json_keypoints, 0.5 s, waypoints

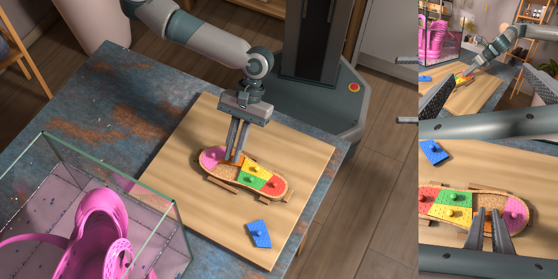R 693 -88 61, 56 -10 -82, -17 -99 0, 13. L 531 269 260, 20 -98 -7, -90 -21 38, 128. Camera 1275 127 1124, -49 -23 -84, -32 95 -7
{"right": {"points": [625.9, -76.3, 159.2, 696.2, -72.2, 60.7, 690.7, -104.4, 60.8]}, "left": {"points": [507.0, 386.3, 268.0, 464.7, 253.3, 287.6, 598.0, 284.9, 231.8]}}

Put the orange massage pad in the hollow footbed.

{"right": {"points": [623.2, -76.7, 156.6, 692.6, -78.6, 58.2, 689.3, -98.3, 58.2]}, "left": {"points": [507.0, 386.4, 268.1, 464.6, 253.3, 287.5, 598.0, 285.0, 231.9]}}
